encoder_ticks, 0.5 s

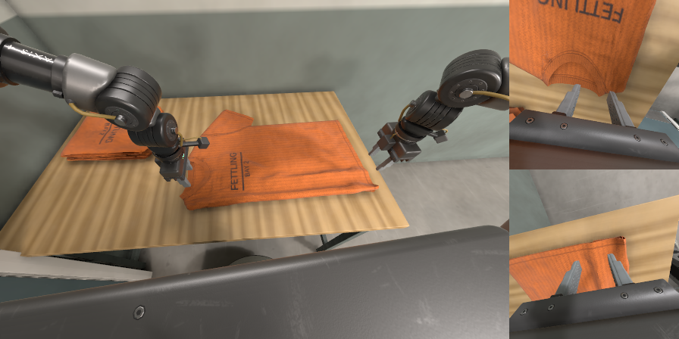R joints 115 71 -120 120 -79 1 -129, 412 -464 100, 7 0 -100, -100 5 -7, 49. L joints 115 19 -123 125 -58 1 98, 439 159 99, 7 -1 -100, -100 6 -8, 50. Torso joints 683. Base. Head -8 56. Camera 121 -10 567, 55 -8 -83, -14 -99 0
3361,2855,686,3417,1154,2060,578,49,3352,2269,649,3475,1390,2065,3158,50,683,0,0,2048,1956,2686

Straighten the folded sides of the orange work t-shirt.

3311,2717,679,3177,1197,2131,478,49,3327,2239,629,3238,1391,2185,2986,50,683,0,0,2048,1957,2686
